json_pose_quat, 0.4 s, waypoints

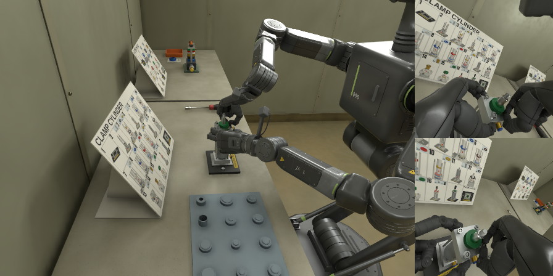R 522 -57 148, 0 0 -100, 67 -75 0, 0, tips 17 37 105, 19 57 106, 6 44 69, -10 41 61, -21 40 55. L 543 -9 146, 0 -94 -34, -100 0 0, 52, tips 15 -14 124, 23 -81 125, 6 -81 125, -10 -43 56, -22 -42 51. Base. Camera 682 778 614, -9 -85 -53, -100 9 2
{"right": {"position": [0.522, -0.057, 0.148], "rotation": [0.000, -0.934, -0.357, 0.001], "gripper": 0.000, "thumb": [0.017, 0.037, 0.105], "index": [0.019, 0.057, 0.106], "middle": [0.006, 0.044, 0.069], "ring": [-0.010, 0.041, 0.061], "little": [-0.021, 0.040, 0.055]}, "left": {"position": [0.543, -0.009, 0.146], "rotation": [0.408, 0.578, -0.580, 0.405], "gripper": 0.052, "thumb": [0.015, -0.014, 0.124], "index": [0.023, -0.081, 0.125], "middle": [0.006, -0.081, 0.125], "ring": [-0.010, -0.043, 0.056], "little": [-0.022, -0.042, 0.051]}, "base": [0.000, 0.000, 0.000]}

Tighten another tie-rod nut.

{"right": {"position": [0.521, -0.054, 0.146], "rotation": [0.001, -0.981, -0.193, 0.002], "thumb": [0.017, 0.036, 0.105], "index": [0.019, 0.058, 0.106], "middle": [0.006, 0.044, 0.070], "ring": [-0.010, 0.040, 0.062], "little": [-0.021, 0.040, 0.056]}, "left": {"position": [0.543, -0.008, 0.146], "rotation": [0.408, 0.577, -0.580, 0.405], "gripper": 0.037, "thumb": [0.017, -0.051, 0.114], "index": [0.022, -0.061, 0.122], "middle": [0.005, -0.063, 0.121], "ring": [-0.010, -0.042, 0.056], "little": [-0.021, -0.041, 0.051]}}
